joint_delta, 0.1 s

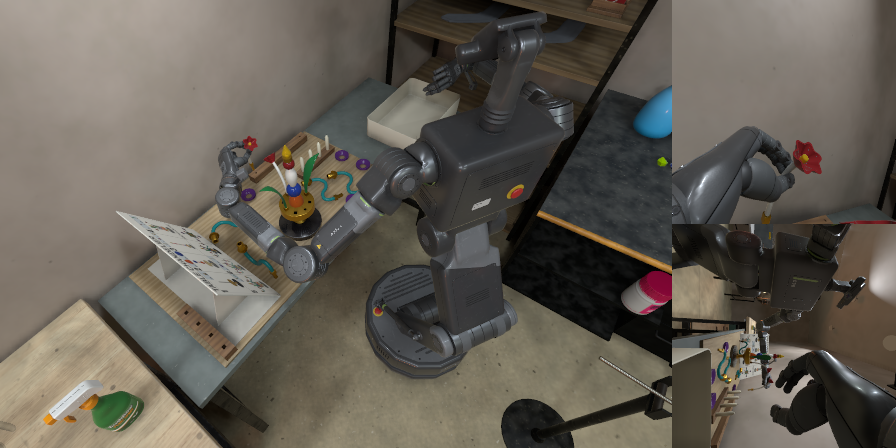R joints 56 39 -46 60 144 -100 -141, 485 -170 1081, 21 89 -40, -82 38 42, 23, tips 15 28 125, 24 65 125, 6 65 125, -10 41 65, -21 39 59. L joints -13 51 31 83 139 -43 -28, 446 524 1091, 62 -73 -28, -75 -45 -49, 2, tips 15 -38 124, 23 -55 125, 7 -57 126, -10 -42 56, -22 -42 51. Torso joints 372. Base. Camera -502 563 1876, 56 -19 -80, -38 -92 -4

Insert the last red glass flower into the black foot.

R500500500500500500500501t500500500i500500500m500501500r500500500l500500500 L392511622564506485559498t502481493i498508497m499510495r499499500l500500500 B500500500
